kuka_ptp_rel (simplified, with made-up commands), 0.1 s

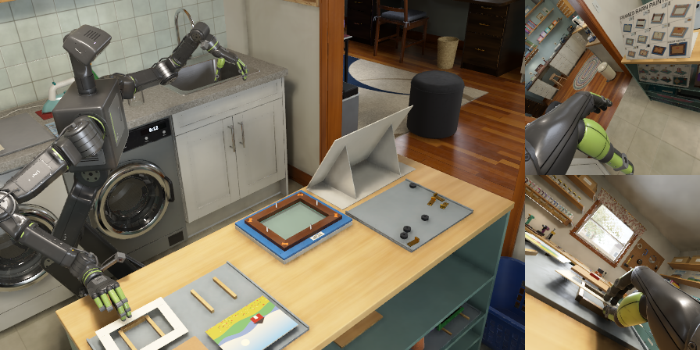R joints 112 141 -147 106 -65 -46 135, 186 -678 43, 45 -62 -65, 38 -52 76, 5, tips 15 36 125, 24 56 126, 6 56 126, -10 40 66, -22 39 59. L joints 75 57 -36 101 66 -101 29, 507 338 331, 0 0 -100, -100 0 0, 96, tips 15 12 123, 21 -106 124, 4 -106 125, -13 -107 122, -28 -104 102. Torso joints 465. Base. Camera 560 -1725 1061, 2 86 -50, 100 -6 -6

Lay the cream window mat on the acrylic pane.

R: PTP_REL {A1 -1.70, A2 -1.21, A3 0.84, A4 0.67, A5 1.50, A6 -0.80, A7 0.11}
R: GRIP(0.6)
